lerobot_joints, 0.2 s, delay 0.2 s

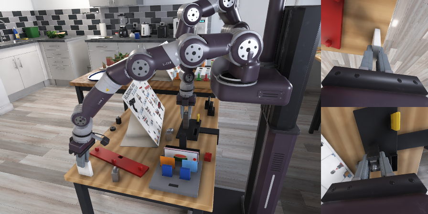R joints -29 29 67 90 -1 -6 -59, 268 -71 83, -1 0 -100, -100 1 1, 27. L joints 19 91 0 44 8 34 -28, 613 365 65, 22 -1 -98, 4 100 0, 15. Torso joints 807. Base. Camera 124 898 607, 25 -86 -43, -96 -27 -3
{"right_j1.pos": -29.5, "right_j2.pos": 29.0, "right_j3.pos": 66.5, "right_j4.pos": 90.3, "right_j5.pos": -1.3, "right_j6.pos": -5.6, "right_j7.pos": -58.9, "right_grip.pos": 29, "left_j1.pos": 19.4, "left_j2.pos": 91.0, "left_j3.pos": 0.0, "left_j4.pos": 43.7, "left_j5.pos": 8.5, "left_j6.pos": 33.9, "left_j7.pos": -28.1, "left_grip.pos": 16, "t1.pos": 807.3, "forward.pos": 0.0, "left.pos": 0.0, "turn_left.pos": 0.0}

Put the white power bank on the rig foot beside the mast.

{"right_j1.pos": -29.3, "right_j2.pos": 31.8, "right_j3.pos": 66.7, "right_j4.pos": 87.8, "right_j5.pos": -1.6, "right_j6.pos": -6.2, "right_j7.pos": -58.9, "right_grip.pos": 18, "left_j1.pos": 19.4, "left_j2.pos": 91.6, "left_j3.pos": -0.4, "left_j4.pos": 43.0, "left_j5.pos": 8.2, "left_j6.pos": 34.6, "left_j7.pos": -27.8, "left_grip.pos": 0, "t1.pos": 806.5, "forward.pos": -0.1, "left.pos": 0.0, "turn_left.pos": 0.0}
